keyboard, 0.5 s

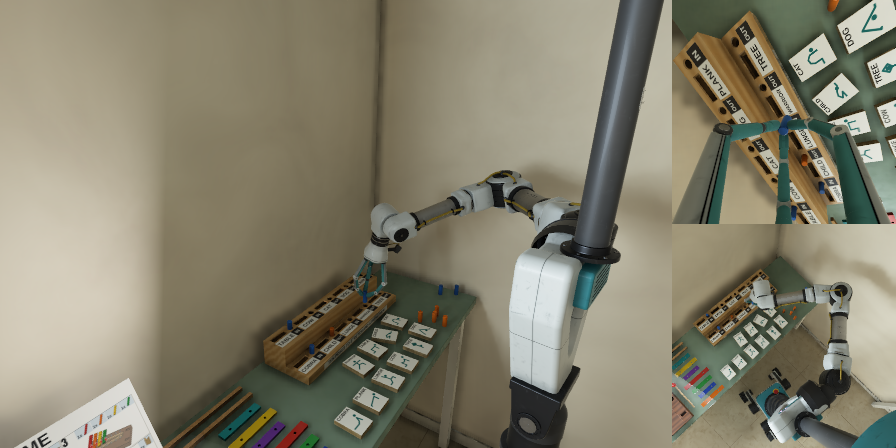R 99 714 1239, -19 97 14, -8 12 -99, 11, tips 0 -13 199, 10 6 199, -10 5 199. Base. Camera 847, 0 35 94, 100 0 0

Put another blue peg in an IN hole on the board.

> a114 r14 s28 k1 l1 x11
